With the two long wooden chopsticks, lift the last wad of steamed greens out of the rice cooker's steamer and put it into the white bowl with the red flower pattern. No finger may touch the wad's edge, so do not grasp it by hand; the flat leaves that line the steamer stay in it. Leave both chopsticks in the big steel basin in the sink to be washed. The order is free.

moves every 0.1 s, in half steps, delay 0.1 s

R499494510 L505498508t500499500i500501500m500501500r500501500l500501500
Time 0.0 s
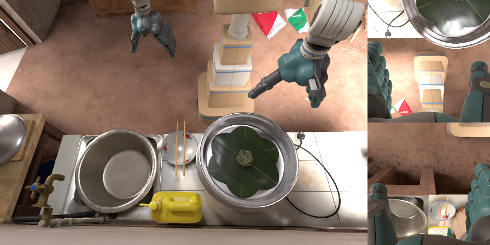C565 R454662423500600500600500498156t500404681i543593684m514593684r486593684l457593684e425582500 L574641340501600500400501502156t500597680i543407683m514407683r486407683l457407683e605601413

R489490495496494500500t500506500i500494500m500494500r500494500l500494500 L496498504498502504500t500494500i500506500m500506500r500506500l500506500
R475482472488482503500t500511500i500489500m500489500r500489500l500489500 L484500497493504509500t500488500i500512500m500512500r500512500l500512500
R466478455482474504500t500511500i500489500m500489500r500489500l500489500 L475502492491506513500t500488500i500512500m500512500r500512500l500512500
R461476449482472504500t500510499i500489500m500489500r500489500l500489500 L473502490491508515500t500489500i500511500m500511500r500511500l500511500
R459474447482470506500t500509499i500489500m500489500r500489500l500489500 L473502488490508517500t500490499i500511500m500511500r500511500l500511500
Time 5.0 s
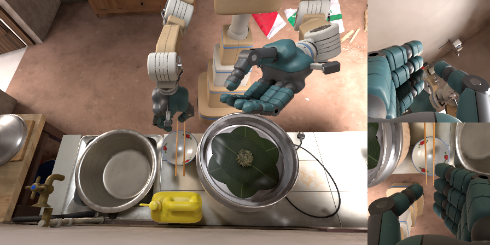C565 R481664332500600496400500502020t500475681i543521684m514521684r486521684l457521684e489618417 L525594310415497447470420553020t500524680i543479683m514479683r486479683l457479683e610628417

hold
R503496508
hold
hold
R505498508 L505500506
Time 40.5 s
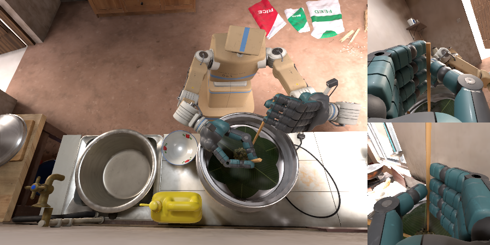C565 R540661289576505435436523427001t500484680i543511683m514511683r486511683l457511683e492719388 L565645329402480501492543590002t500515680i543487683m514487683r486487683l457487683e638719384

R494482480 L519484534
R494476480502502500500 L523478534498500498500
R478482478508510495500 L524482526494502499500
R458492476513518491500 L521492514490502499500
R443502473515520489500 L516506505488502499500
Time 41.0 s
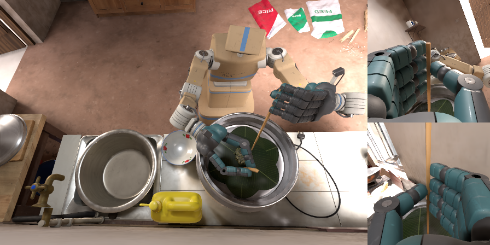C565 R534658282572506431432530432001t500484680i543511683m514511683r486511683l457511683e495706392 L571641336402481502492546588002t500515680i543487683m514487683r486487683l457487683e642719385

R442506477517522486500 L514510503486502499500
R444506483517522486500 L512512501484502499500
R447508487517522488500 L512514503484504499500
R453508494519520490500 L510520503484504499500
R460508502521518492500 L508524503482506500500
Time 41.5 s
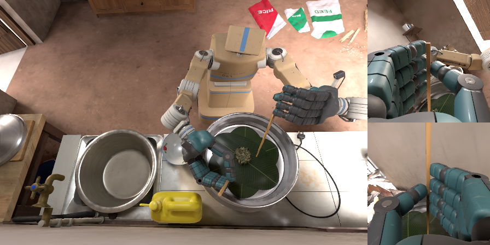C565 R518661275559512420426548453001t500484680i543511683m514511683r486511683l457511683e493702394 L574646335402482507495559581002t500515680i543487683m514487683r486487683l457487683e644720385

R473508511524518496500 L506528503480508500500
R486510521526516498500 L505532506478508502500
R499512534526512502500 L507536505476508502500
R510512543527508506500 L511536505476510502500
R519508551529508505500 L512536503478512506500
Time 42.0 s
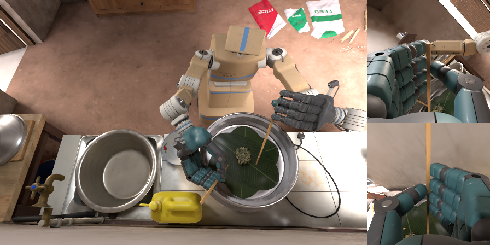C565 R514664279548531418422558476001t500484680i543511683m514511683r486511683l457511683e494697396 L576656336403483519500575566002t500515680i543487683m514487683r486487683l457487683e643723384

R523508554529508505500 L514536503481512510500
R525516550527510506500 L518536498483512512500
R524520542527512506500 L520536496485512515500
R515520529522516504500 L522528496492512519500
R510516521518520504500 L524522494498510520500m500510495r500510495l500510495
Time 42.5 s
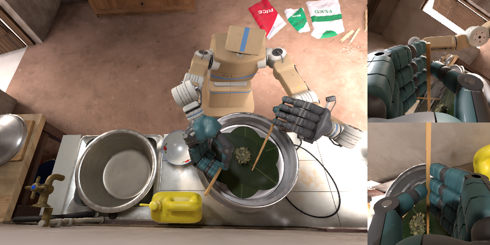C565 R519668289538552423418558500001t500484680i543511683m514511683r486511683l457511683e500695396 L581666334409474533496583555002t500515680i543487683m514487683r486487683l457487683e641726383

R499516512514522503500 L520518496501510516500
R495510509510522501500 L516516499503510514500
R491508507506518501500 L510510503505508510500
R495504507504514502500 L507506505505506506500
R499502506 L503502510
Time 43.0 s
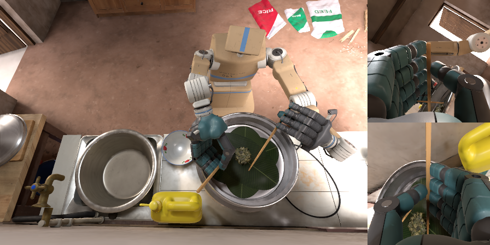C565 R518672290522560423419556520001t500484680i543511683m514511683r486511683l457511683e504694396 L586670331416462539491581558002t500515680i543487683m514487683r486487683l457487683e639725383

L501498512500500502500
R499498506500500500500 L499500512
hold
R501498506
hold
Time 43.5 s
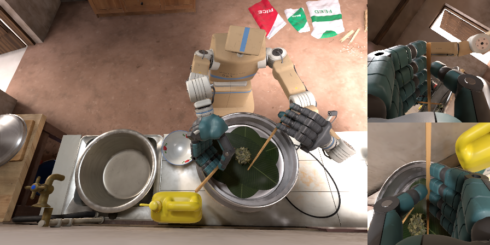C565 R518672290522560423420556521001t500484680i543511683m514511683r486511683l457511683e504694396 L586670331417461539490581558002t500515680i543487683m514487683r486487683l457487683e639726383

Li500506499
R501500506
R500502504 L499498512
hold
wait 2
R503500508 L503500514
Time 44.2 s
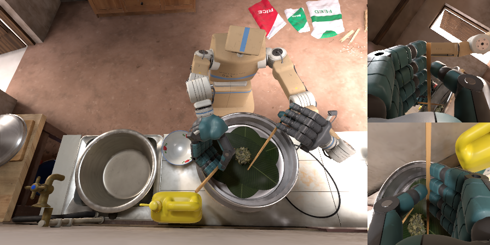C565 R518672290522560423420556521001t500484680i543511683m514511683r486511683l457511683e504694396 L586670331417461539490581558002t500515680i543487683m514487683r486487683l457487683e639726383

R507504509500500498500 L507502515500502498500
R509508511500500496500 L509506515
R509508511 L507504515500502500500
R509508505498498498500 L503506516502502500500
R510506501 L498504518
